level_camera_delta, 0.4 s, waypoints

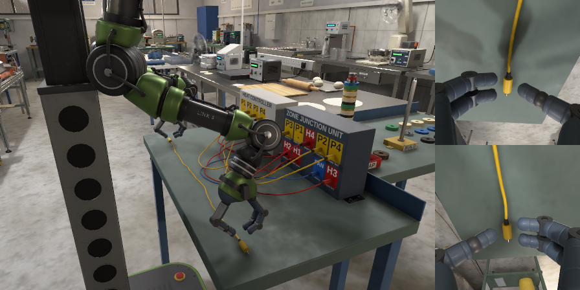R 49 452 564, 7 98 -16, 92 0 38, 24, tips 0 -21 129, 12 20 131, -12 20 131. L -212 451 1218, -6 98 17, -94 0 -35, 24, tips 0 21 130, 12 -20 130, -12 -20 131. Base. Camera 1280, 0 37 93, 100 1 0

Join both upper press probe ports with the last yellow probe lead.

R505527488500500500501t500500500i500501500m500500500 L496530512503500494501t500501500i500500500m500500500 B500500500
